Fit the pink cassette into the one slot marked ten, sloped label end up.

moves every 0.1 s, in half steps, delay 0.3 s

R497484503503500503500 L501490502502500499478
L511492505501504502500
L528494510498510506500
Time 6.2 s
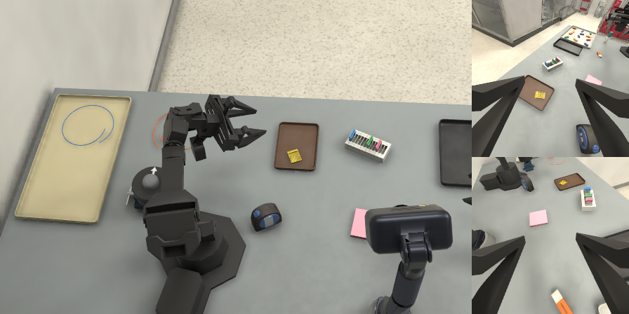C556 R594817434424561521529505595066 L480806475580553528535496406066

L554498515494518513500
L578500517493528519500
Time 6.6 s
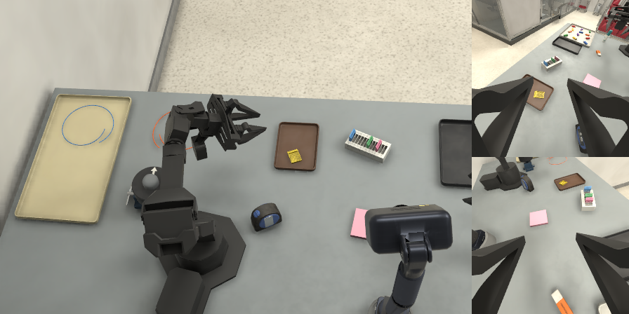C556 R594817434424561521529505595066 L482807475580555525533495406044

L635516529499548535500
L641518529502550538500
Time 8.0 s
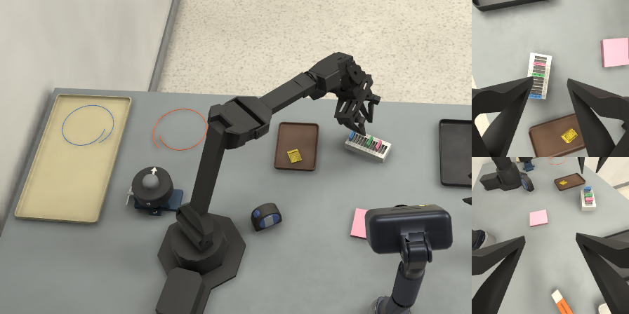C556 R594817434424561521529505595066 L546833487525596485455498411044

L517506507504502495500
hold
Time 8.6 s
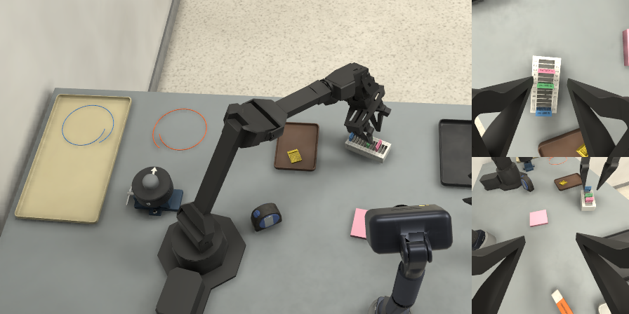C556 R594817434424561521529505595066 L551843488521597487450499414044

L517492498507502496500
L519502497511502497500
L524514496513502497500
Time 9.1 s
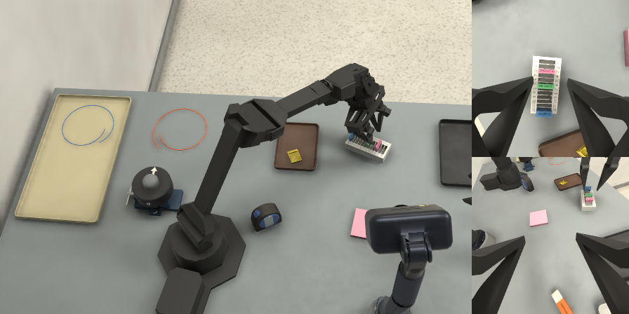C556 R594817434424561521529505595066 L551844489521597487450500414044

L509528496
L507520498503502497500
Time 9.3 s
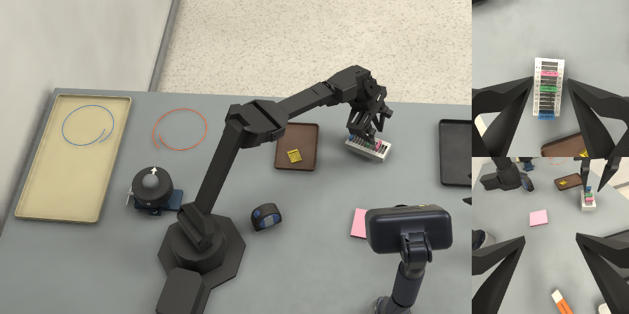C556 R594817434424561521529505595066 L552845489522597491449503414044

L505510495
hold
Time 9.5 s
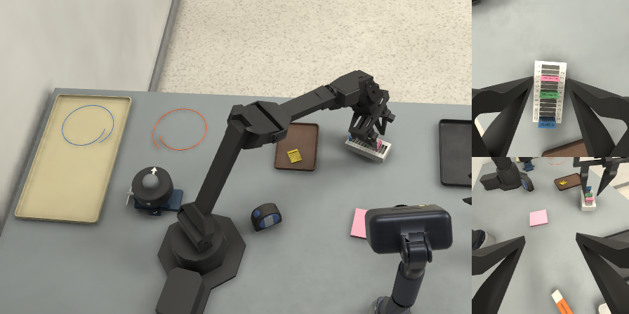C556 R594817434424561521529505595066 L554848488522597492449504414044

hold
L507492496
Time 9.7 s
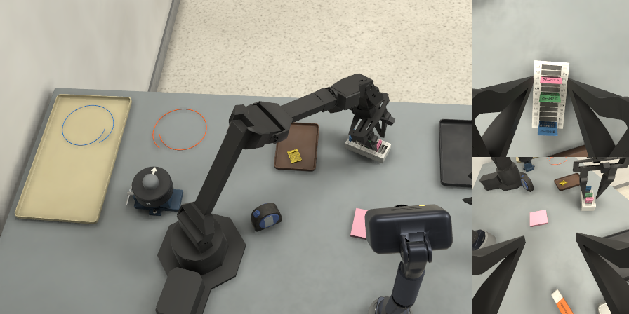C556 R594817434424561520529505595066 L554851488522597492449505414044

L507490496501502498460
L507490496501502498460
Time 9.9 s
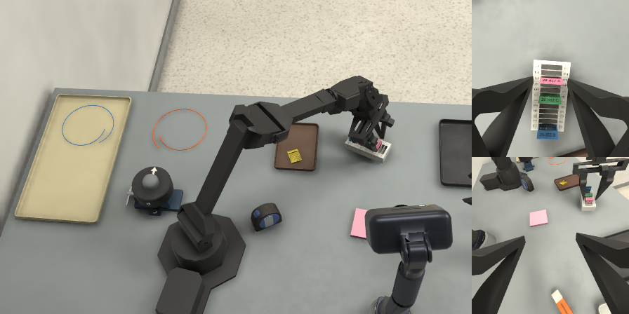C556 R594817434424561520529505595066 L554852488522597493449505414044

L507488496501502498460
L509486498503502497466
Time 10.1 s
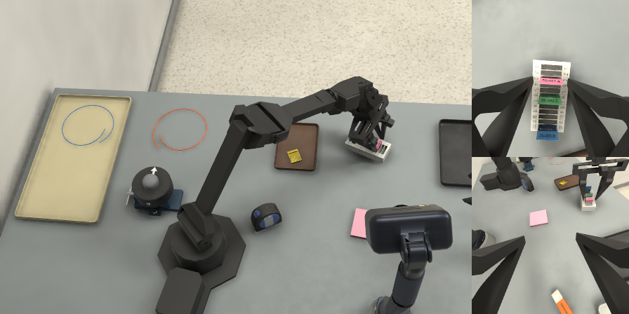C556 R594817434424561520529505595066 L554852488522597493449505414044

hold
hold
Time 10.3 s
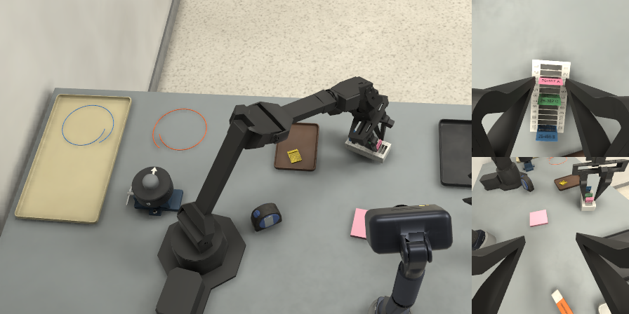C556 R594817434424561520529505595066 L554852488522597492449505414034

hold
hold
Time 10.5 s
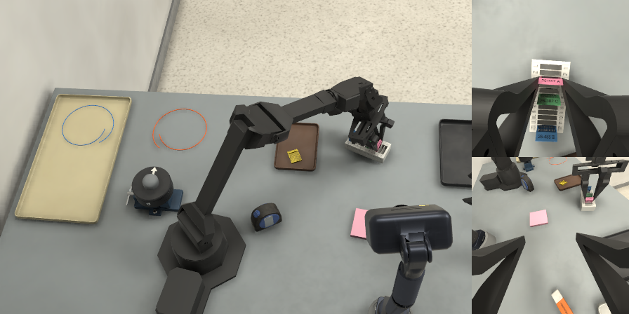C556 R594817434424561520529505595066 L553853488522597492449505414028

L512468501504502493500
L516450502507502491500
L515436504
L515424504507500491500
L517408505507500491500
L517400505505500495500
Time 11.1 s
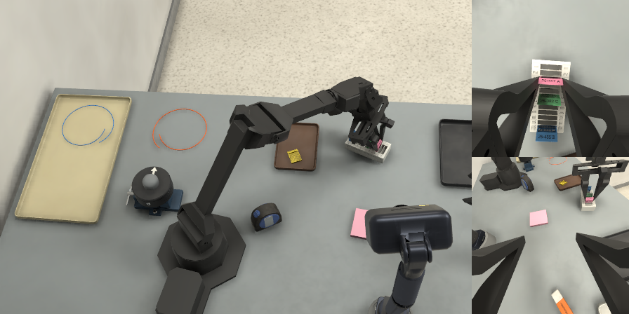C556 R594817434424561520529505595066 L553853488522597492449505414027

L508408510505498504500
L493420519503498511500
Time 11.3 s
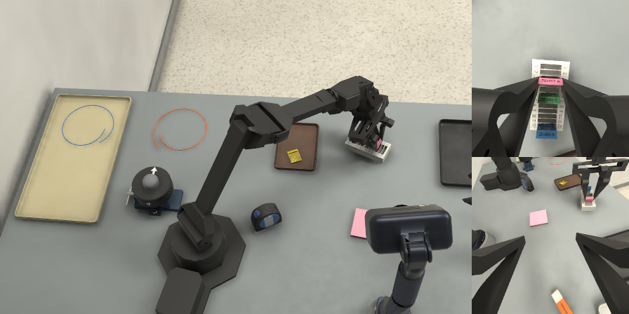C556 R594817434424561520529505595066 L553851488521597492448504415027

L474440528504498516500
L461462535502500517500
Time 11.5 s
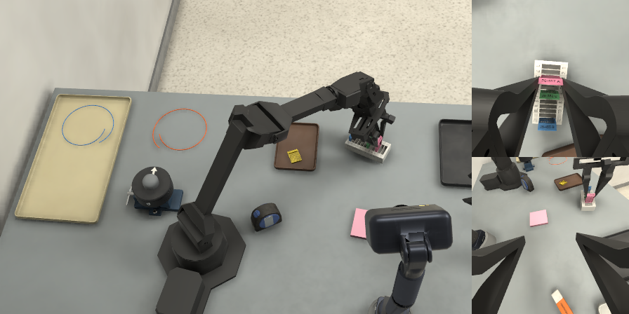C556 R594817434424561520529505595066 L554847488520598492449504414027

L453480541502498515500
L453484543503498513500
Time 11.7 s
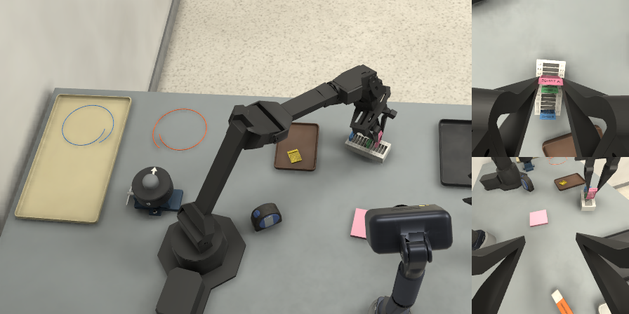C556 R594817434424561520529505595066 L553842489517598492449502414027

L461484535505498505500
L473486524506500500500
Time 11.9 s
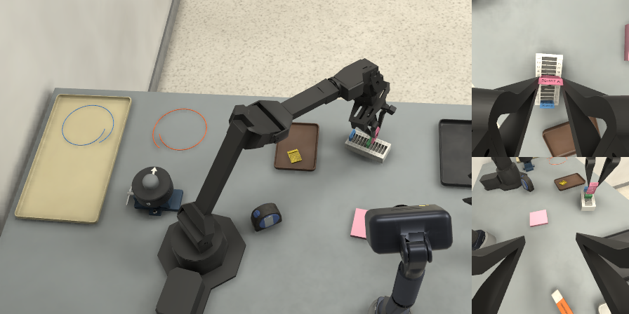C556 R594817434424561520529505595066 L550840490511599492448499414027

L484502514505500497500
L490514508502500499500
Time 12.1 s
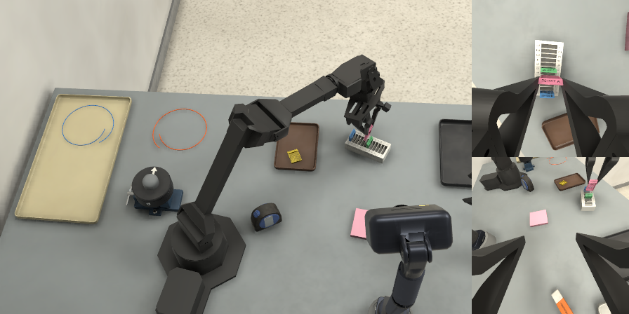C556 R594817434424561520529505595066 L546840493506599492449496414027

L494508507
L496502505
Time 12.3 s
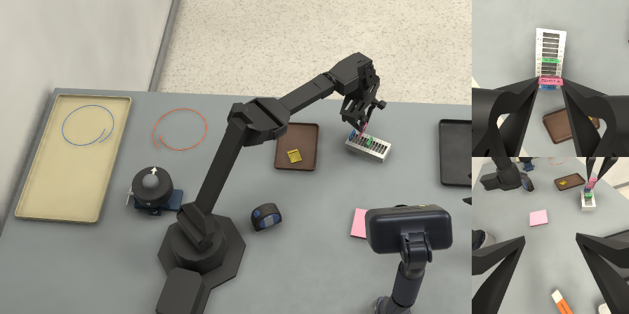C556 R594817434424561520529505595066 L543841495504600492449495414027

hold
L498494506501500498500
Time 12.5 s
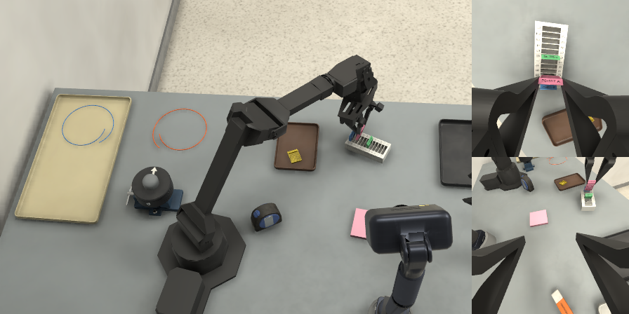C556 R594817434424561520529505595066 L542844495503600492449495414027

hold
hold
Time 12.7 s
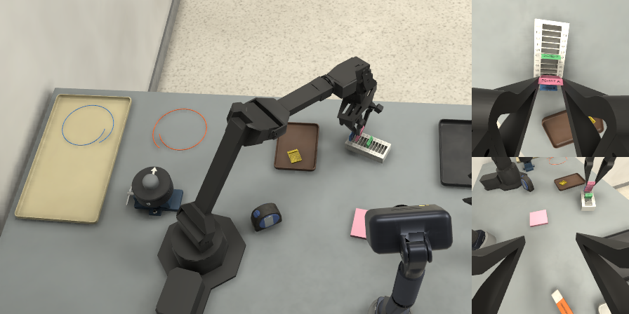C556 R594817434424561520529505595066 L542845495503600492449495414027

L500494508502498499500
L500500508
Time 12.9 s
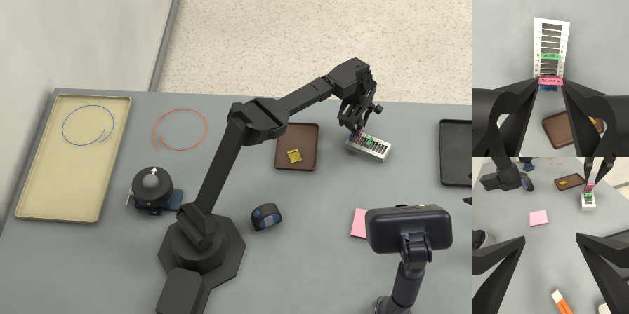C556 R594817434424561520529505595066 L542845495503600492449495414027

L500504508
L500504506
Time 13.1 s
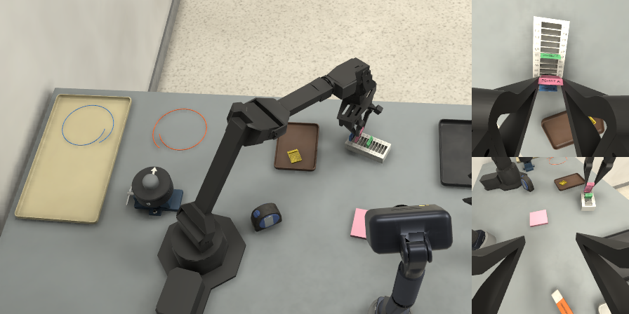C556 R594817434424561520529505595066 L542846495503600492449495414027

L501502504
L501498502501500498500
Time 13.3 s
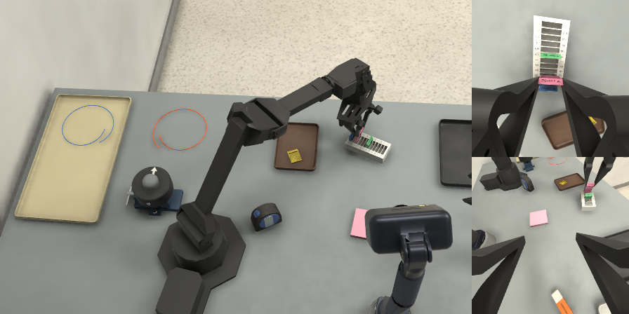C556 R594817434424561520529505595066 L542846495503600492449495414027

L503498503501500496500
L505500504
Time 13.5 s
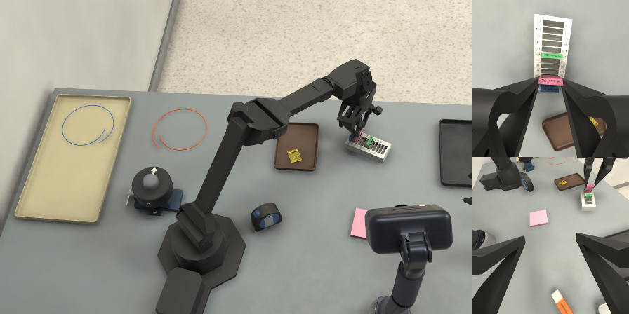C556 R594817434424561520529505595066 L542847495503600493449495414027

L505502504501500496500
L505500504
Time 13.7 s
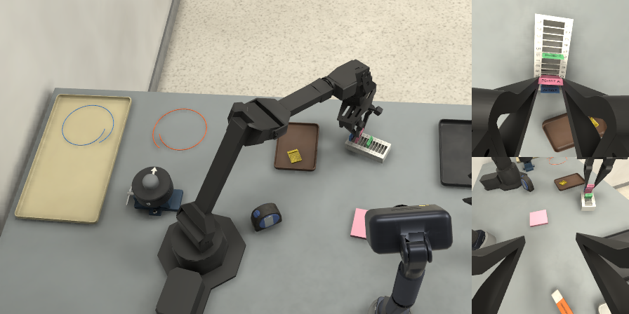C556 R594817434424561520529505595066 L542847496503600493449495414027

L505498504504500495500
hold
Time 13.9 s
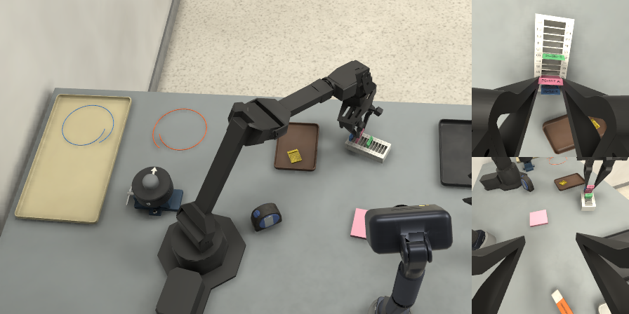C556 R594817434424561520529505595066 L542848496504600493450496414027

hold
L501480504502502484500
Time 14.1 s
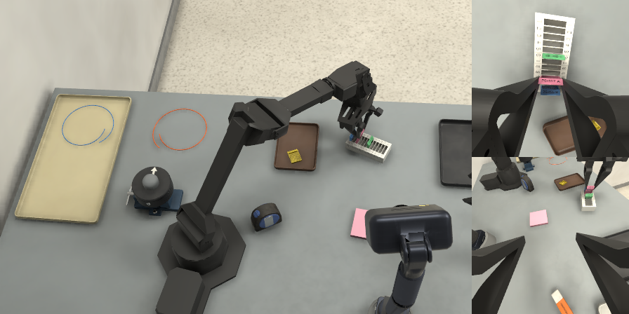C556 R594817434424561520529505595066 L543849496504600493450496414027

L500470506504502472500
L498472506504504464500
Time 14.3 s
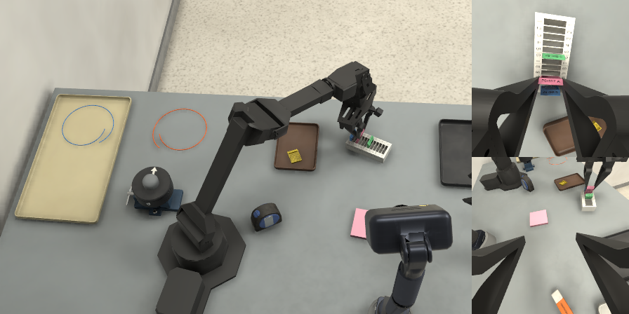C556 R594817434424561520529505595066 L543849496504600493449496414027

L498476506503502466500
L498490506
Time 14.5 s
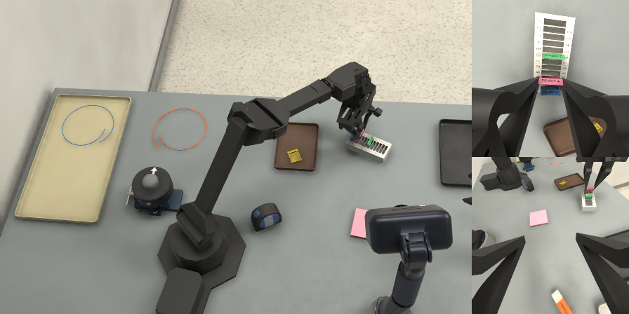C556 R594817434424561520529505595066 L542849496507600493449497414028

L499506504501500488500
L501506504
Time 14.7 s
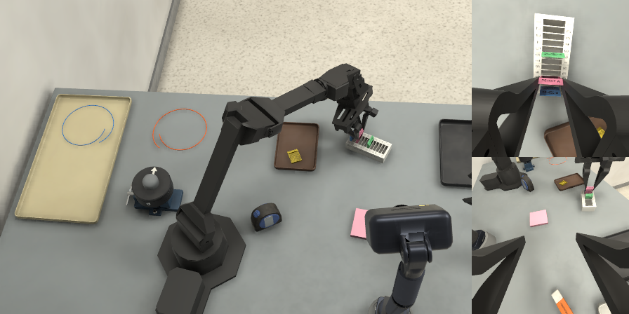C556 R594817434424561520529505595066 L542850496515599492447501415027

L503500505
hold
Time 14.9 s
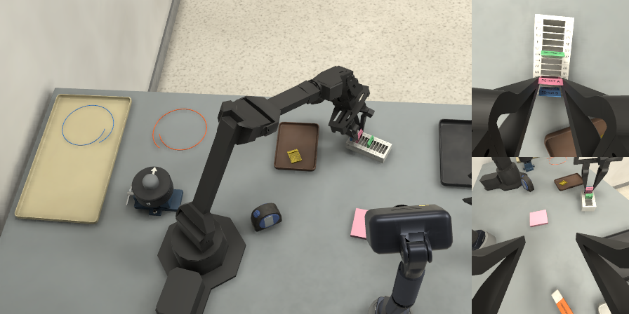C556 R594817434424561520529505595066 L541851496520598492447504415027

L501496504
hold
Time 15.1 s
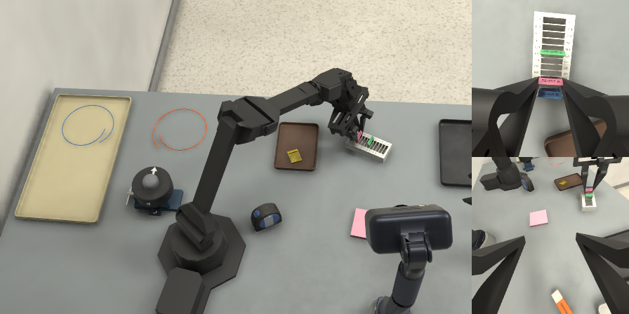C556 R593817434424561520529505595066 L542852496521597492447504415027

hold
L501496504501498498517
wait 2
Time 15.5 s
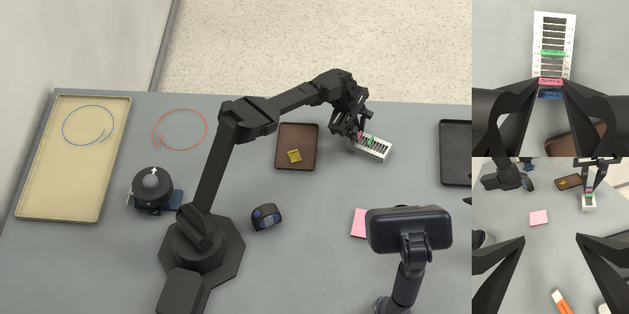C556 R594817434424561520529505595066 L542853496521597492447504415027

hold
hold
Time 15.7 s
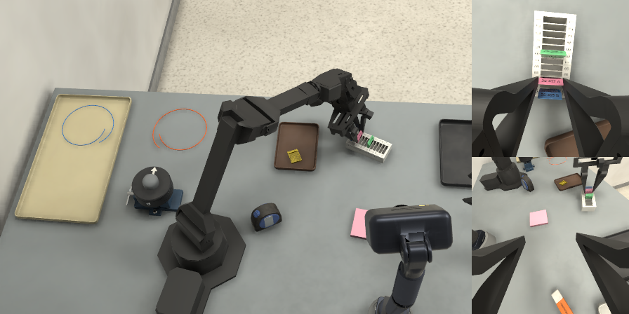C556 R594817434424561520529505595066 L542853496521597492447504415035

hold
L504464507504498495500
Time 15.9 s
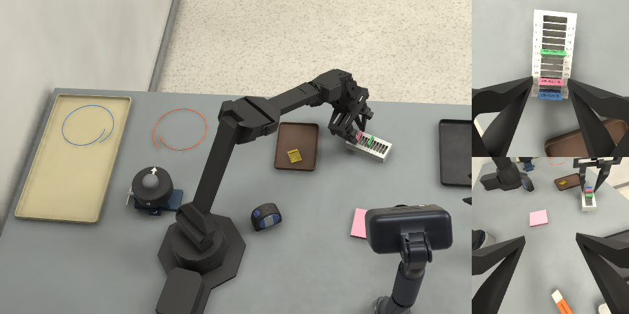C556 R594817434424561520529505595066 L542853496521597492447504415044

L508440510506498493500
L508418510
L509394511507498490500
L502372501503500480500
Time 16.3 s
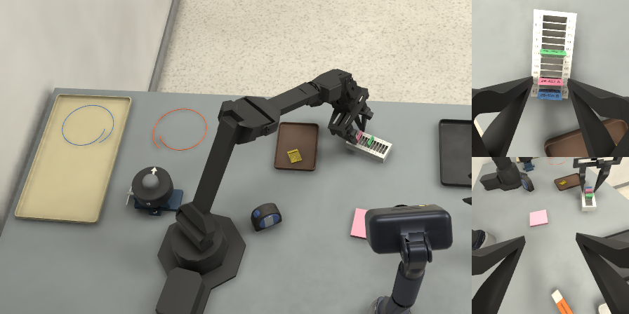C556 R594817434424561520529505595066 L541853496521597491447504415044

L491362489495502472500
L468358473489504464500
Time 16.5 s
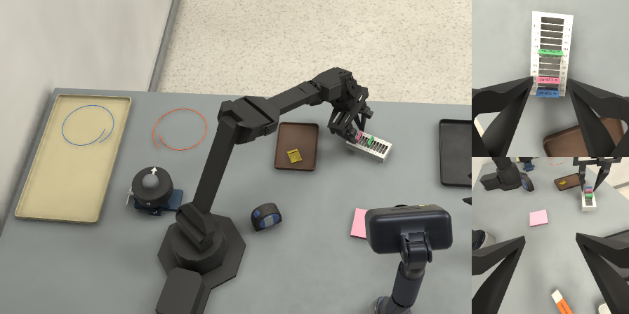C556 R593817434424561520529505595066 L541851495520598491447503415044

L447370460484502460500
L441394457484502460500
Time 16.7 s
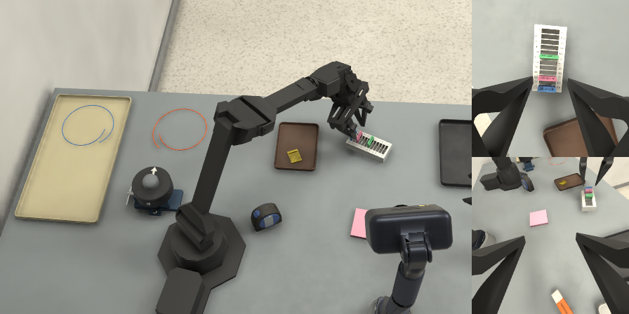C556 R593817434424561520529505595066 L541843495523597490447504415044

L449420461485500465500
L468446473490500475500
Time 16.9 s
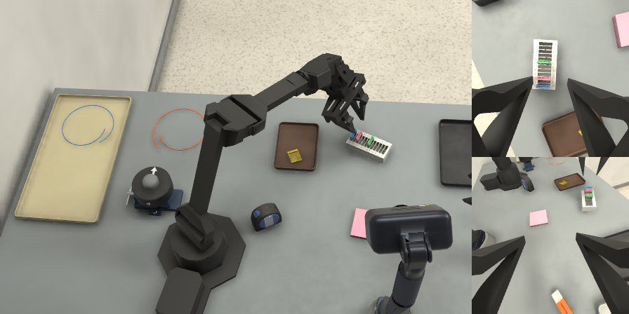C556 R593817434424561520529505595066 L539834492531594486446505416044

L484462483
hold
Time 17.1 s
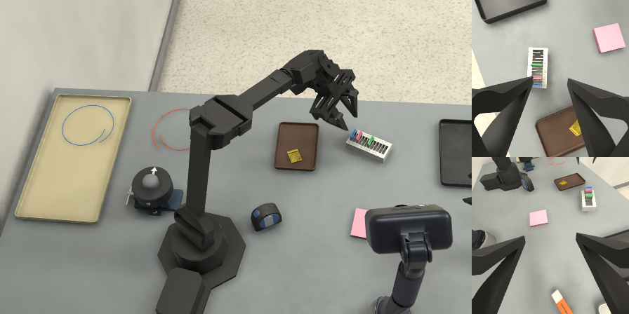C556 R594817434424561520529505595066 L534828489540590481446506416044

hold
hold
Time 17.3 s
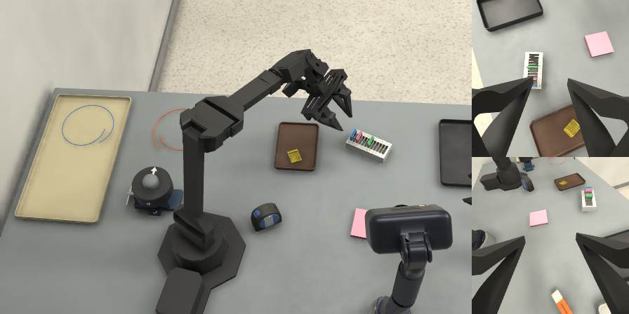C556 R594817434424561520529505595066 L531826487545587477446506416044

hold
hold
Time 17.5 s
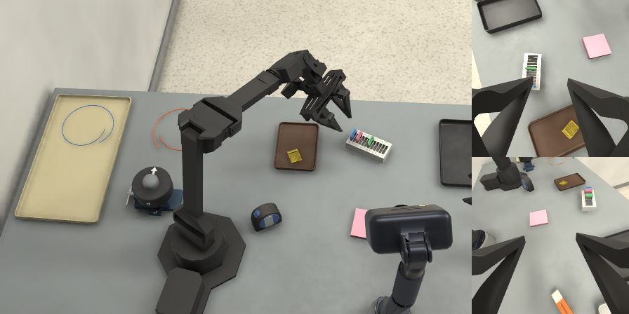C556 R593817434424561520529505595066 L531825486545586476446505416044

hold
hold
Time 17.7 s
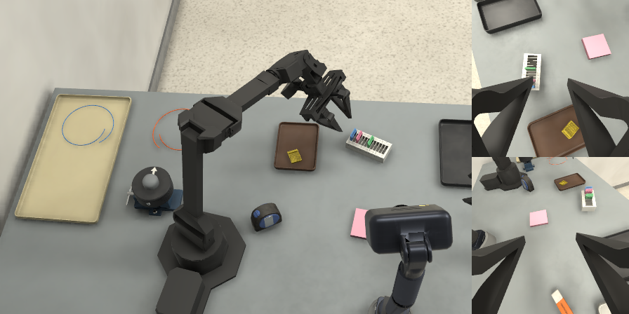C556 R593817434424561520529505595066 L531825486545586476446505416044

hold
hold
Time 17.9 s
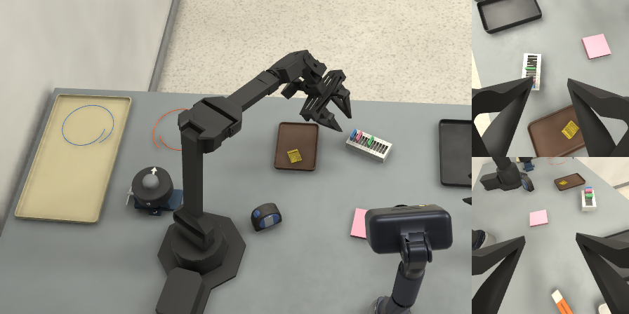C556 R593817434424561520529505595066 L531825486545586476446505416044

hold
hold
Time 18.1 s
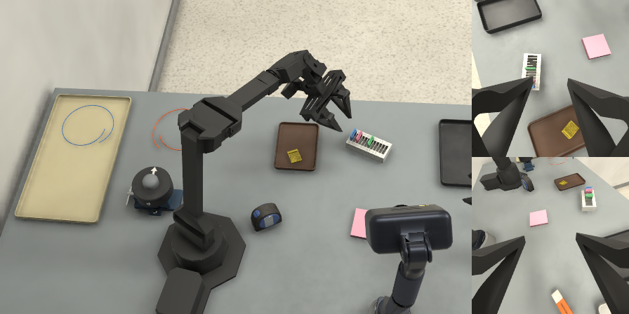C556 R593817434424561520529505595066 L531825486545586476446505416044

hold
